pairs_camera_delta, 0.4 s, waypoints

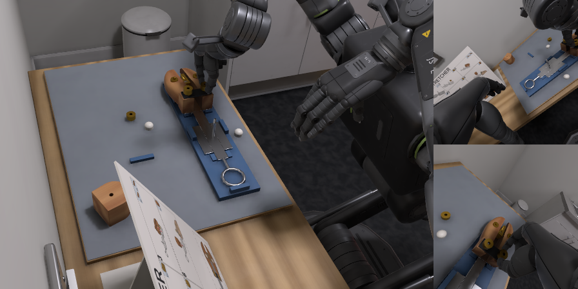R -25 -134 1028, -9 73 68, -45 -64 62, 6, tips 15 32 124, 16 61 125, 6 45 63, -10 42 56, -22 42 51. L 191 -42 796, -9 71 70, 95 -15 27, 96, tips 15 12 123, 21 -106 124, 4 -106 125, -13 -107 122, -28 -104 102. Camera 718, 9 -71 -70

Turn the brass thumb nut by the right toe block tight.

R: position x=+0 y=+1 z=-1 rotation rx=-1.2 ry=+10.7 rz=+10.6 grip=-6 thumb thumb_x=+3 thumb_y=+10 thumb_z=-3 index index_x=+1 index_y=-10 index_z=-3 middle middle_x=+0 middle_y=+0 middle_z=+0 ring ring_x=+1 ring_y=-1 ring_z=+1 little little_x=+0 little_y=+0 little_z=+0 | L: position x=+0 y=+0 z=+0 rotation rx=+0.1 ry=+0.1 rz=+0.0
